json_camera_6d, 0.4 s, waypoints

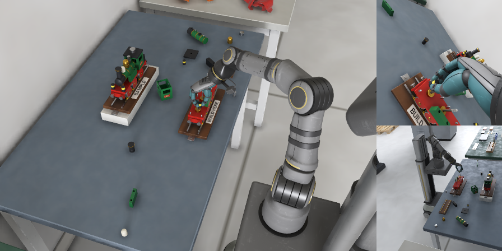R 41 -77 1324, 1 67 74, -100 -4 4, 5, tips 14 30 104, 20 48 105, 5 47 106. Base. Camera 1061, -1 -68 -74
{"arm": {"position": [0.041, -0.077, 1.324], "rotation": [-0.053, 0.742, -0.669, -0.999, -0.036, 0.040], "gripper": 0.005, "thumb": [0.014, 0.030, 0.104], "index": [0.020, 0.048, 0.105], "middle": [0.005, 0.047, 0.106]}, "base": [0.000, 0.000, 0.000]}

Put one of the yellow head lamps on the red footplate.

{"arm": {"position": [0.048, -0.056, 1.344], "rotation": [-0.049, 0.738, -0.673, -0.999, -0.031, 0.039], "gripper": 0.000, "thumb": [0.013, 0.037, 0.102], "index": [0.019, 0.044, 0.103], "middle": [0.005, 0.043, 0.104]}, "base": [0.000, 0.000, 0.000]}
